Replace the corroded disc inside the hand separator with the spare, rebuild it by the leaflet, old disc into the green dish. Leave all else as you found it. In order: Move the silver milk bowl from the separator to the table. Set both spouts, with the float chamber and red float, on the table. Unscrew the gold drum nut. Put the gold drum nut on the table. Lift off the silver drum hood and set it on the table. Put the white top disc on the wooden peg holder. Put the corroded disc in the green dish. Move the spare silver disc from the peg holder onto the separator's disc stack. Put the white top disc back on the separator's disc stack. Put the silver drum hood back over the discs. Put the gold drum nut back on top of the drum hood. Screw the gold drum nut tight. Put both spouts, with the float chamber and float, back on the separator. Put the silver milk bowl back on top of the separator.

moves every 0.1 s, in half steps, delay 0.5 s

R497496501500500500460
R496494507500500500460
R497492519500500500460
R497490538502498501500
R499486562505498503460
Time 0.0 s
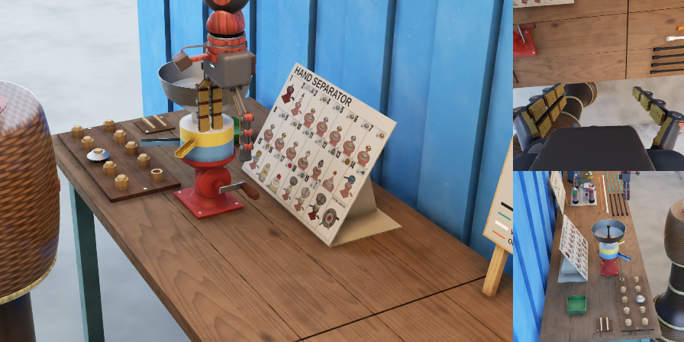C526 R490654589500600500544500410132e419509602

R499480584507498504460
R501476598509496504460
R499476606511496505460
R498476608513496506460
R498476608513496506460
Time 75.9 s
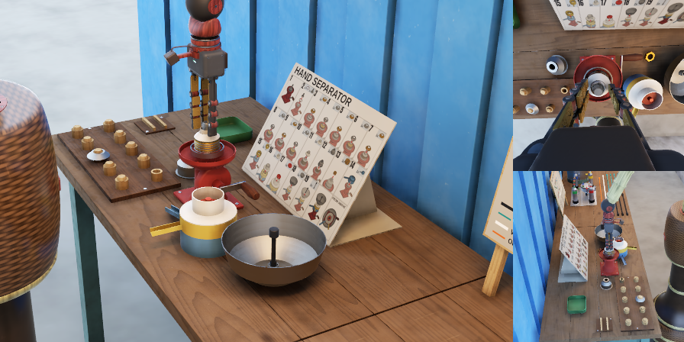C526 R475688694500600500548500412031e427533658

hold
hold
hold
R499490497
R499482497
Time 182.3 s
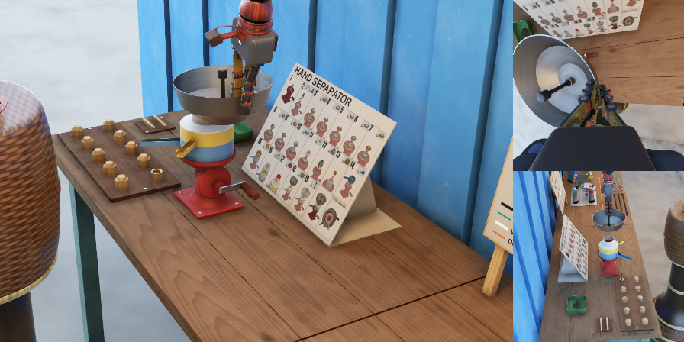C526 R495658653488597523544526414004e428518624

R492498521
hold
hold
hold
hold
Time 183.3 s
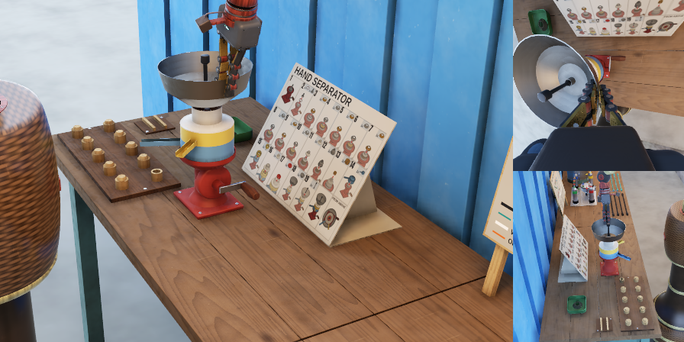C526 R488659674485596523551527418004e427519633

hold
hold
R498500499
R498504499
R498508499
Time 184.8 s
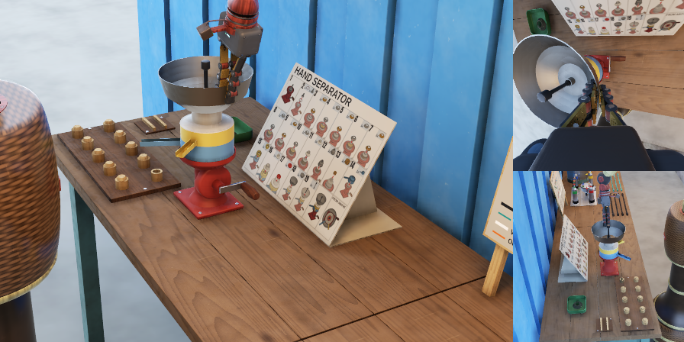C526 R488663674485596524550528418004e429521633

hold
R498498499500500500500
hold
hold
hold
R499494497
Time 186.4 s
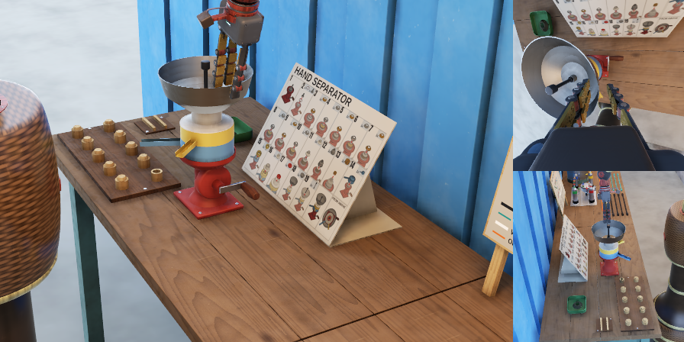C526 R489651670486596524551527419036e422514629

R489486490498500504540
R497494496499500502533
hold
hold
hold
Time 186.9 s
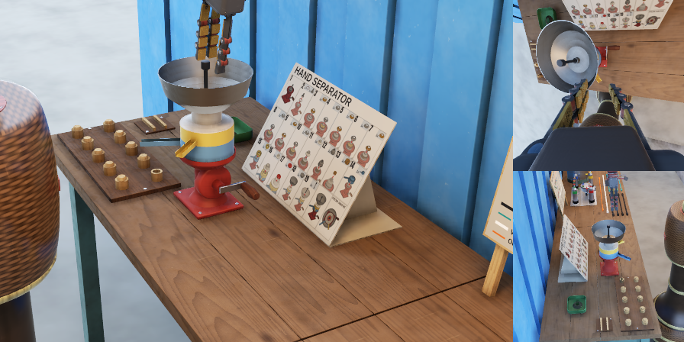C526 R480636660487596524551527419053e409505623

hold
hold
hold
hold
hold
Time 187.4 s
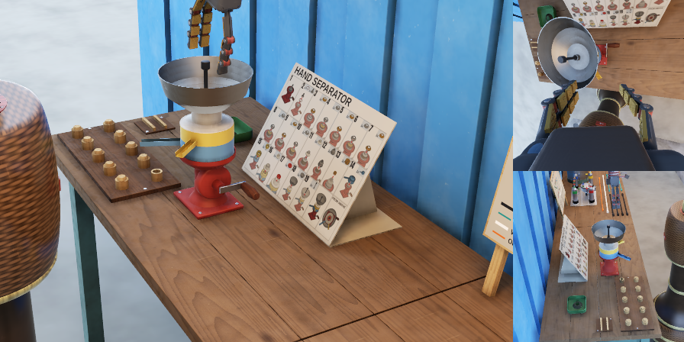C526 R480635659486596523551527418090e409505622

hold
hold
hold
hold
hold
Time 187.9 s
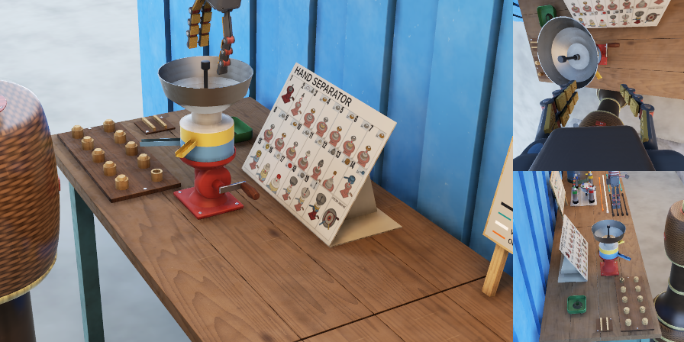C526 R480635659486596523551527418090e409505622

hold
hold
hold
hold
hold
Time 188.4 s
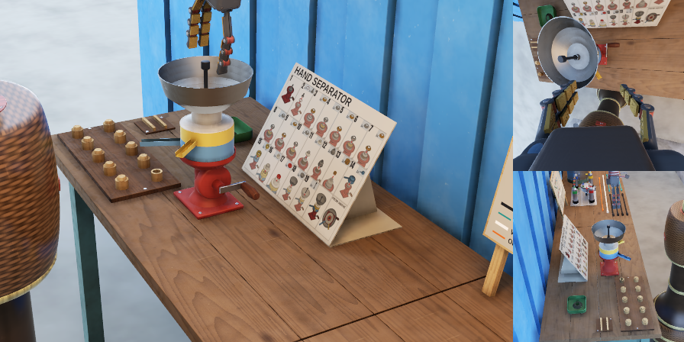C526 R480635659486596523551527418090e409505622

hold
hold
hold
hold
hold
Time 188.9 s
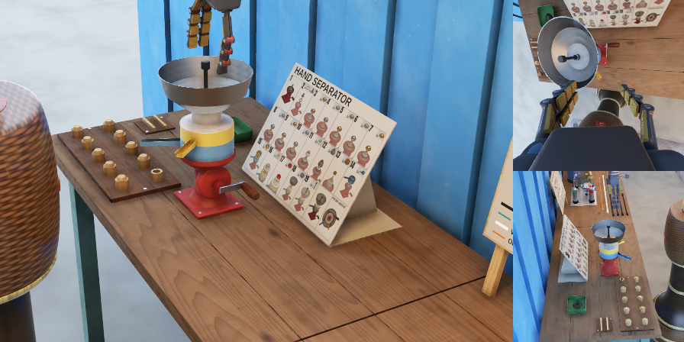C526 R480635659486596523551527418090e409505622

done
